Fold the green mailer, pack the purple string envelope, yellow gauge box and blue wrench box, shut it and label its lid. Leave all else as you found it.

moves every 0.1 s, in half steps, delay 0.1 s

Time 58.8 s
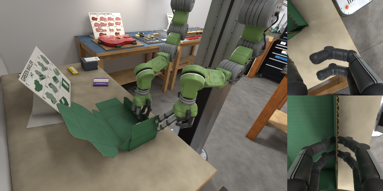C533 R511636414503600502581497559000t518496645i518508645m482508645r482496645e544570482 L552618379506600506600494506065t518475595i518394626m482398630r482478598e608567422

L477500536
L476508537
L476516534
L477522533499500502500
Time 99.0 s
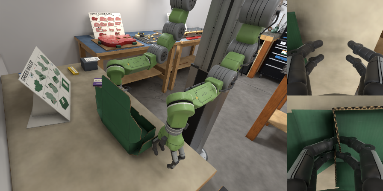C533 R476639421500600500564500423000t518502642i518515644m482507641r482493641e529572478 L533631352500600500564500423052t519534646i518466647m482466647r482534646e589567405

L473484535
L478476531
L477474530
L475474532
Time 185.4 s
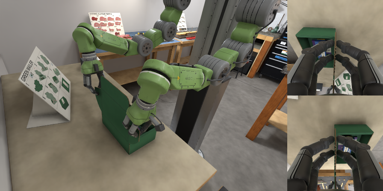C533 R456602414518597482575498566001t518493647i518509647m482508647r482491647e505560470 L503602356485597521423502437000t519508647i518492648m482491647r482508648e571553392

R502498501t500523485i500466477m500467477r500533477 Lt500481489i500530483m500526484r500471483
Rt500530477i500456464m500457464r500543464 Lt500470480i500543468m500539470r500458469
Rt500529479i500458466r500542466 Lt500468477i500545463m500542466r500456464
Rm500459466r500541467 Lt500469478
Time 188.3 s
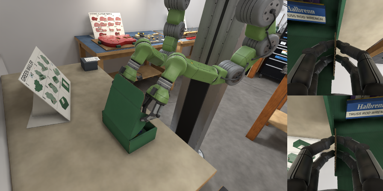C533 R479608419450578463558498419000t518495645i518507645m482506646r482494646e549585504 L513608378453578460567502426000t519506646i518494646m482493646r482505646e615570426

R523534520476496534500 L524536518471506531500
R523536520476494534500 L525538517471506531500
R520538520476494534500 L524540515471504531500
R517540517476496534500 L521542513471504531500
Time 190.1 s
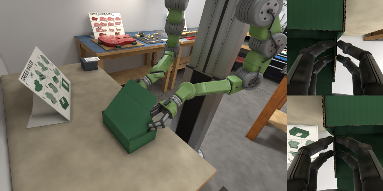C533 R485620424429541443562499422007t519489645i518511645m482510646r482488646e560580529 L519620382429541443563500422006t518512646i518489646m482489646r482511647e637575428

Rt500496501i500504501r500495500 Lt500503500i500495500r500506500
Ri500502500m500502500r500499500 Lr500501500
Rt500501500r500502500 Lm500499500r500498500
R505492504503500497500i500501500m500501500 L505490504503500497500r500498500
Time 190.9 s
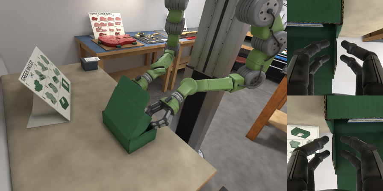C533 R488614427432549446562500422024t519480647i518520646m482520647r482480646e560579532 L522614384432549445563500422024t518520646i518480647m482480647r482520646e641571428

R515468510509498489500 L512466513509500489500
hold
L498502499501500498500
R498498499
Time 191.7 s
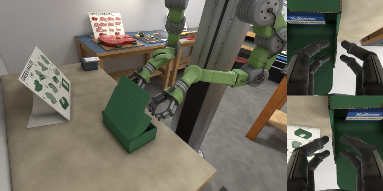C533 R490608430437559449565503424026t519479647i518521647m482521647r482479646e561578531 L525607387436558449561497421025t518521646i518479647m482480647r482521646e641570428

R463484534552460500500t500483500i500518500m500518500r500482500 L516444530469532468500e509504484
R463484531552458500500t500483500i500518500m500519500r500482500 L512444529469532468500
R461488527552456500500t500483500i500519500m500519500r500482500 L503446527472534468500
R459494517548454499500t500483500i500519500m500518500r500481500 L492450522473534467500
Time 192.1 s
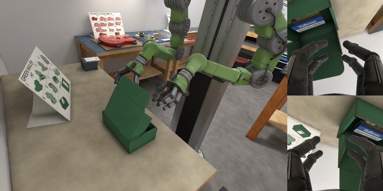C533 R483605437450575457582526450067t519458647i518541647m482541647r482459647e563581518 L529596393437560451539469413032t518524646i518476647m482476647r482524646e644570424

R458500503542450497500t500484500i500517500m500516500r500483500 L476452519473534467500
R456504493538444496500 L467452517475536468500
R455506488538442496500 L466454515476536466500
R456506486535442496500m500502499 L466454515476536466500
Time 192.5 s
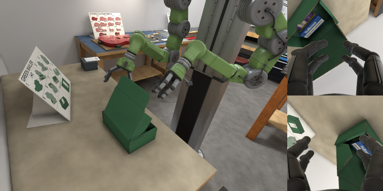C533 R473606438468589468594533498109t519437647i518562647m482562647r482438647e546582500 L524585398440566455502445417032t518524646i518476647m482476647r482524646e631570423

R458506488535444496500 L466454515475536468500
R459506489535444496500e456490468 L462460517476536469500e416504502
R461506487535442496500 L454472516476536469500
R462508480531440495500 L449484517476538469500
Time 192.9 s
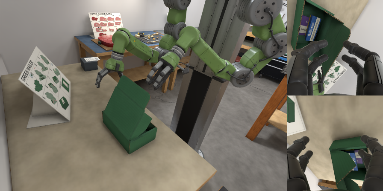C533 R466607436480596479588527539110t519437647i518563647m482563646r482437647e535579491 L517577400444571457471435430032t518524646i518476647m482476647r482524646e619570424

R464510472520438496500 L444492516477538472500
R469516465511436496500 L456494512483530480500
R472516462508434497500 L481496507491516489500
R474516459505434497500 L497498503
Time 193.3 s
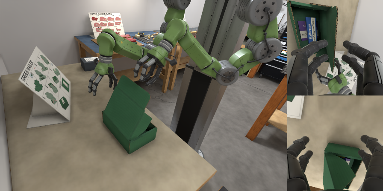C533 R457611430492599489557513581110t519437647i518563647m482563646r482437647e519572480 L505575404448575459441434453032t518524646i518476647m482476647r482524646e603569425

R474514459503434497500
R473516458504434498500
R470518458505434497500
R479520453503434497500
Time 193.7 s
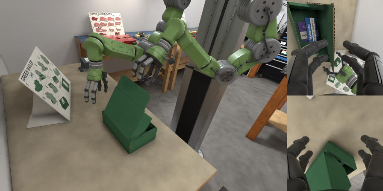C533 R451615421501600492513508599110t519437647i518563647m482563646r482437647e509565471 L505575404448575459441434454032t518524646i518476647m482476647r482524646e603569425

R494520445498434499500
R512522437494434500500
R527524428489434501500
R541526425487440502500
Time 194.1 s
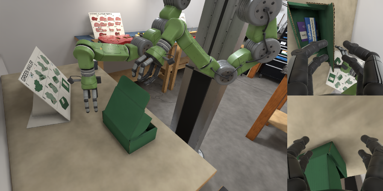C533 R449619411506600493472508596110t519437647i518563647m482563646r482437647e505560465 L505575404448575459441434454032t518524646i518476647m482476647r482524646e603569425

R550528424489452501500 L504498501
R557532425492468501500
R565534427
R557528443
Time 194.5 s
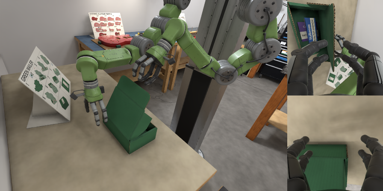C533 R460626393509599490439514578110t519437647i518563647m482563646r482437647e507557455 L506575404448575459441434454032t518524646i518476647m482476647r482524646e603569425

R532514472497500503500
hold
hold
hold
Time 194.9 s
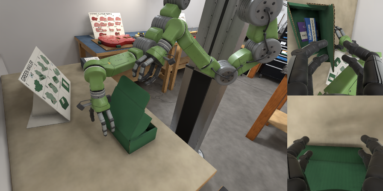C533 R466629387508599490438513578110t519437647i518563647m482563646r482437647e509558454 L506575403448575459441434454032t518524646i518476647m482476647r482524646e603569425

hold
R510510503 L491524492500498500500
R519520508500498500500 L482546484
R518516510 L480548483
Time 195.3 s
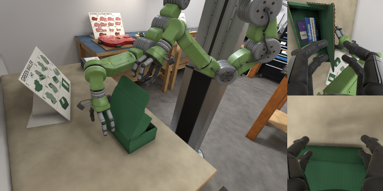C533 R466630388508599489439514578110t519437647i518563647m482563646r482437647e510559454 L505576403449575459441434453032t518524646i518476647m482476647r482524646e603569425

R509504508 L486534488
R505498504 L494518495
hold
hold
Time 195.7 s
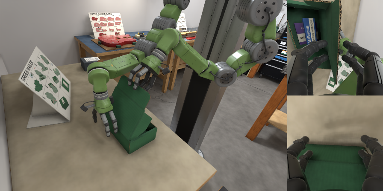C533 R468632389509599489438514577110t519437647i518563647m482563646r482437647e511561456 L501584400449575458441434453032t518524646i518476647m482476647r482524646e603571424

hold
Lt500495500i500505500m500505500r500495500
hold
Lt500495500i500505500m500505500
Lt500495500i500505500m500505500r500495500
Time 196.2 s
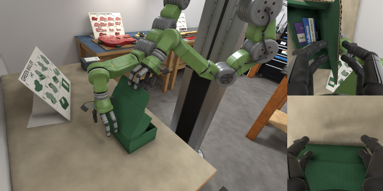C533 R469632389509599489438514577110t519437647i518563647m482563646r482437647e511561456 L501584400449575458441434453025t518520646i518479647m482479647r482521646e603571424

Lt500495500i500505500m500505500r500495500
Lt500495500i500505500m500505500r500495500
Lt500495500i500505500m500505500r500495500
Lt500495500i500505500m500505500r500495500
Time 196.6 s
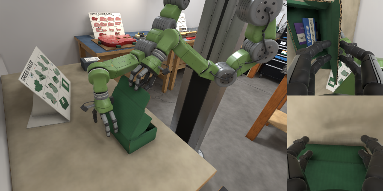C533 R469632389509599489438514577110t519437647i518563647m482563646r482437647e511561456 L501584400449575458441434453012t518513646i518485647m482486647r482515647e603571424

Lt500495500i500505500m500505500r500495500
Lt500501500i500505500m500506500r500495500
Lt500501500i500505500m500506500r500495500
Li500506500m500505500r500495500
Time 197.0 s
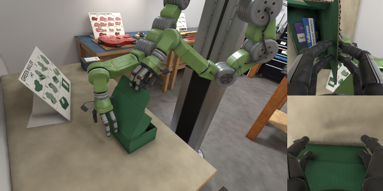C533 R469632389509599489438514577110t519437647i518563647m482563646r482437647e511561456 L501584400449575458441434453004t518510647i518490647m482491647r482510647e603571424

Lt500496499i500504498m500504498r500495498
Lt500491497i500510495m500510495r500489495
Lt500488495i500515491m500516491r500483491
hold
hold
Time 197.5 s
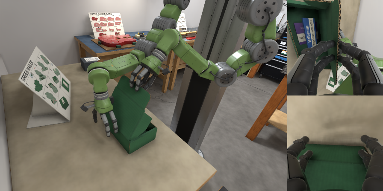C533 R469632389509599489438514577110t519437647i518563647m482563646r482437647e511561456 L501585400449575458441434453000t518508646i518494646m482494646r482508647e603571424

L508506507490498515500
L515512513478498529500
L521520515471500533500
L520524514470500535500
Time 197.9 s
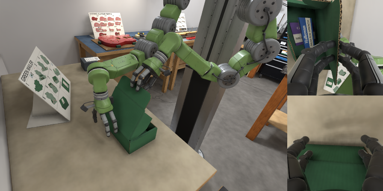C533 R469632389509599489438514577110t519437647i518563647m482563646r482437647e511561456 L503586401441564451451423459000t518509646i518494646m482494646r482508646e614575424

L515526510470500535500
L509530505471500533500
L506538505471502533500t500489494i500512494m500514493
L505548504470502535500t500488494i500511495m500513494
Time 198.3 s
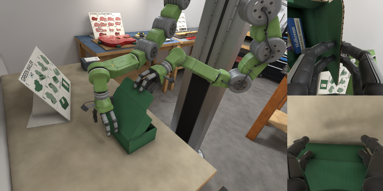C533 R469632389508599489438514577110t519437647i518563647m482563646r482437647e511561456 L505589403430540442469409474000t518510647i518495645m482495645r482509647e623577421

L502556501471500533500i500508497m500510496
L495562496471500533500i500510495m500511495
L489560491471500533500
L484554488473502532500
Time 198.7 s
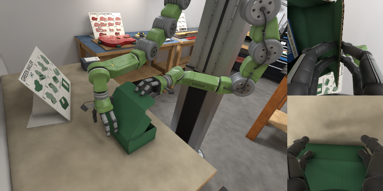C533 R468632389508599489438514577110t519437647i518563647m482563646r482437647e511560455 L506597404423509436493400495000t518511647i518498644m482498644r482511647e626580419

Rm500500501 L480548486473502532500t500488495i500512494m500512494
L477544483474500533500
Rr500500499 L474538481474500533500i500515492m500515492r500482492e414520524
L474532481475500529500
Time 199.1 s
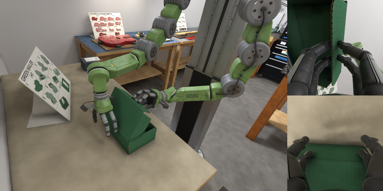C533 R468632389508599489438514577111t519437647i518563647m482564647r482437647e511561455 L502605400426472439522404517000t518510646i518494646m482495646r482511647e611585424

L482522487484500515500
Rm500498500
L497510497503500497500
Rr500499500
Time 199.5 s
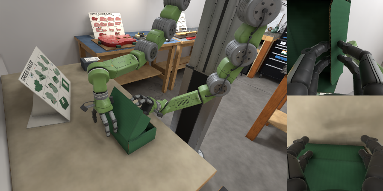C533 R468632389508599489438514577111t519437647i518563647m482564647r482437646e511561455 L499607398430457443533410527000t518511646i518494646m482495646r482513647e602586425

Lt500489496
hold
L504504501509498489500t500494498i500510495m500510495r500488496
L516492512519498474500t500499499i500502499m500502499r500498499
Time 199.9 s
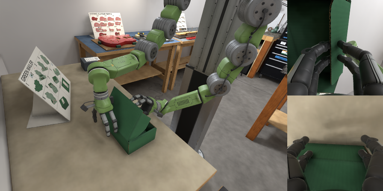C533 R468632389508599489438514577111t519437647i518563647m482563647r482437646e511561455 L499607399430457443533410527001t518511647i518494646m482495646r482513647e602586425

L527478521530498462500t500501500i500499500m500499500r500501500
Rm500499500 L531464522535500456500t500501500i500499500m500498500r500502500
L529458522535502459500t500501500i500498500m500497500r500502500
L526460522534502461500t500502500i500497500m500497500r500502500
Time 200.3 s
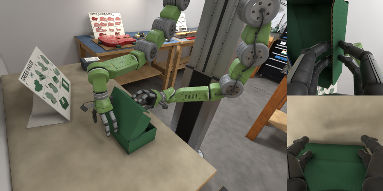C533 R468632389509599489438514577111t519437647i518563647m482562647r482437646e511562456 L504603402423490437507400506004t518513647i518493646m482493646r482514647e623583420

L528466526532500459500t500507499i500490500m500489500r500506500
Rr500500501 L538472535532500459500t500513499i500484500m500484500r500511500
L544472538535500459500t500516499i500481500m500481500r500515499
Rm500501500 L533466526534500458500t500513500i500483500m500483500r500514499
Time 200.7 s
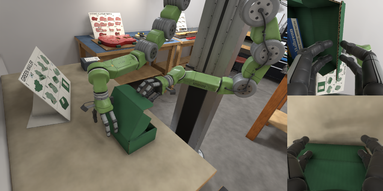C533 R469632389509599489438514577111t519437647i518563647m482562647r482436647e511562456 L511597408425528439479404483026t518523646i518481646m482481646r482522647e629577416

Rr500501500 L515460510534500458500
L497452495534498458500i500494500r500504500
L486448485534498458500
L480446483534498458500
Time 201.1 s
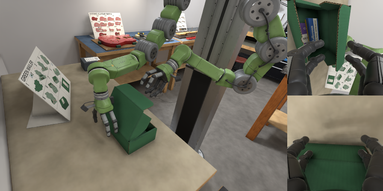C533 R469632389509599489438514577111t519437647i518563647m482563647r482437647e511562456 L514590410437558449455419463049t518533646i518468646m482468646r482533646e624575420

L477454480532500459500
L471474475532500459500
L466498468534500458500
L463508466535500459500
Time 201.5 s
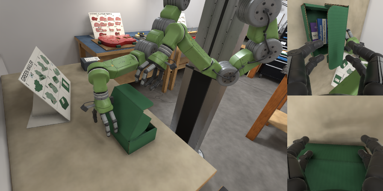C533 R469632389509599489438514577111t519437647i518563647m482563647r482437647e511562456 L510583406458584466434446447050t518533646i518467646m482467646r482533646e602569425

L462510467534500461500
L464510469534500461500
L472510474529500467500
L488506487516500482500
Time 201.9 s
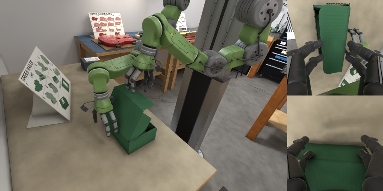C533 R469632389509599489438514577111t519437647i518563647m482563647r482437647e511562456 L501585398489599491423486438050t518533646i518467646m482467646r482533646e576552417

L498502499505500494500
hold
hold
L506524502
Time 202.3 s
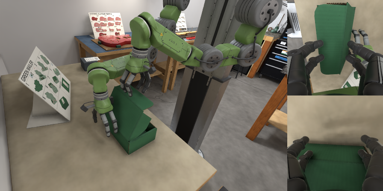C533 R469632389509599489438514577111t519437647i518563647m482563647r482437647e512562456 L500586397495600496422493437050t518533646i518467646m482467646r482533646e574550416

L507546501497500503500
L515550507492500509500
L523542517486500517500
L532538525482500521500
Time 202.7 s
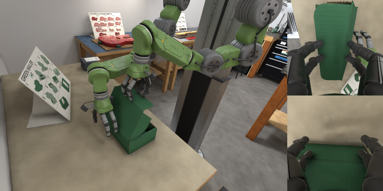C533 R468632389509599489438514577111t519437647i518563647m482563647r482437647e511562456 L502594398490599492423487438050t518533646i518467646m482467646r482533646e581559419

L535540527480500523500
L532538525481500526500
L527536521479500527500
L518534516477500527500t500499500
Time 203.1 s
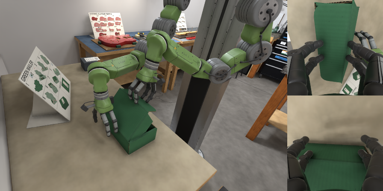C533 R469632389509599489438514577111t519437647i518563647m482563647r482437647e511562456 L507601402475595480426469440051t518534646i518467646m482467646r482533646e594568423

L511532509477500527500t500499501
L502532501483500520500m500500501
L492534493r500499501
L486534488504500495500
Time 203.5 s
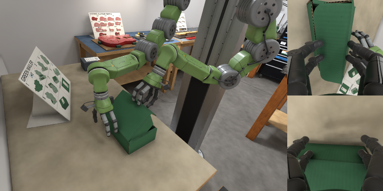C533 R469632389509599489438514577111t519437647i518563647m482563647r482437647e511562456 L509607404459585467434448446051t518534647i518467646m482466646r482533646e609574424

L482532484513500485500m500501500
L477526483517500480500t501498499m500502500r500499500
L479524485517500480500
L489528491508500491500
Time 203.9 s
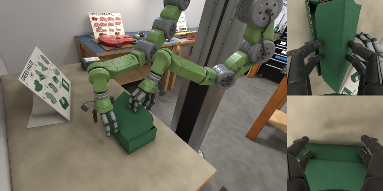C533 R469632389509599489438514577111t519437647i518563647m482563647r482437647e511562456 L505614401467590473430457443051t518533647i518466646m482465647r482534647e601574424

L502532501495500506500t500499500m500503499
L512534510484500518500i500502500m500504499r500498499
L516530512480500523500t499499500
L512520508487500518500i500503500m500505499
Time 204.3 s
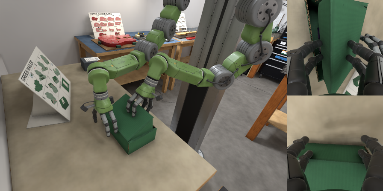C533 R469632389509599489438514577111t519437647i518563647m482563647r482437647e511562456 L505620400464588470431453445053t519534647i518465647m482465647r482534647e605576424

L505508504
Lt500492498i500509498m500510498r500490498
Lt500492499m500509499
Li500507499
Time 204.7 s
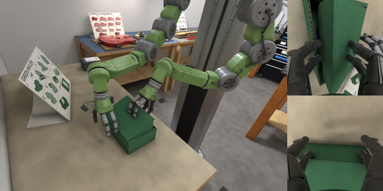C533 R469632389509599489438514577111t519437647i518563647m482563647r482437647e511562456 L505622401459585467434447446051t518534647i518467646m482466646r482534646e608577424

Lt500494499m500506499r500492499
hold
L505500504501500498500
L505498504509500487500t500495499i500503499m500504499r500494499
